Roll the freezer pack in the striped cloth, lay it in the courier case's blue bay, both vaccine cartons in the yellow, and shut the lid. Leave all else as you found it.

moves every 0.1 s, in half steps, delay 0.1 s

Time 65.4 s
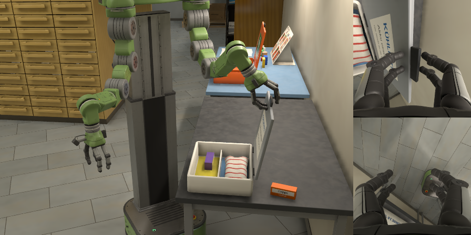C523 R414702591505600493438509578080t518452646i518548646m482548646r482452646e427648671 L593648612557582491581443487033t518525646i518476646m482477645r482523645e539630685

L427494515t500497501i500502501m500501501r500498501
L409494516t500499500i500502500m500501500r500499500
L409498518t500496498i500506498m500506498r500494498
L409506518t500493497i500511496m500511496r500490496
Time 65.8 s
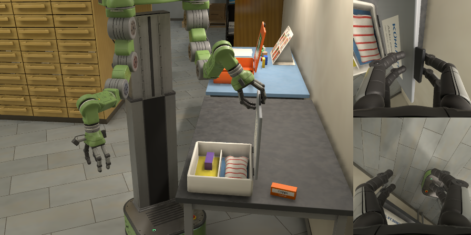C523 R414702591505600493438509578080t518452646i518548646m482548646r482452646e427648671 L578648614557582491581442487028t518523647i518479646m482479646r482521646e533633687

L411512517t500491497i500512496m500513496r500487496
L413518517i500509497
L415524517t500504502i500492503m500491503r500507503
L417530517t500506503i500489504m500489504r500508503
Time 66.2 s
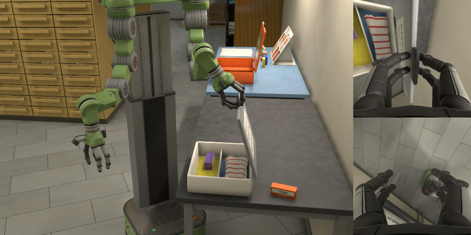C523 R414702591505600493438509578080t518452646i518548646m482548646r482452646e427648671 L557651618557582491581442487013t518516644i518487644m482487644r482515644e522636692

L417536515i500489504m500489504r500509503
L422542514i500496501m500496501r500503501
L426548515i500501500m500501500r500499500
L429552515t500499500
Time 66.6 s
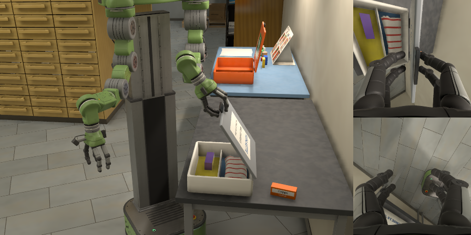C523 R414702591505600493438509578080t518452646i518548646m482548646r482452646e427648671 L540660621557582491581442487027t518521647i518478647m482478647r482522647e515640696

L431558515
L436564514
L442566513
L448568511
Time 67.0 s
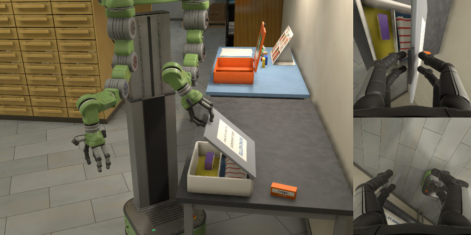C523 R414702591505600493438509578080t518452646i518548646m482548646r482452646e427648671 L526674623557582491581442487024t518520647i518480647m482480647r482520647e509645700

L456566510
L464562509
L471558508
L475556507
